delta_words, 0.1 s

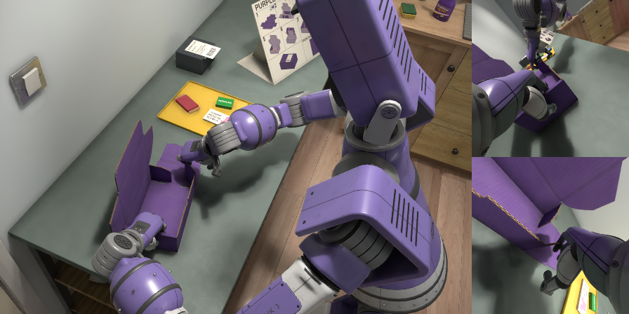R -30 954 796, 22 93 29, -95 14 29, 30, tips 16 16 107, 16 78 107, 6 44 74, -10 40 66. L -130 949 541, 5 98 21, -30 21 -93, 3, tips 18 -42 121, 23 -61 126, 5 -59 124, -10 -44 56. Base. Camera 994, 6 75 66, 100 -8 0

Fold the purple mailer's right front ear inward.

R left 1 up 1 near 6 tipaway 0 close 1t500500500i500498500m500500500r500500500 L right 2 down 14 near 1 tipnear 1 tipright 1 close 3t501478489i498516494m500511494r500500499 B500500500
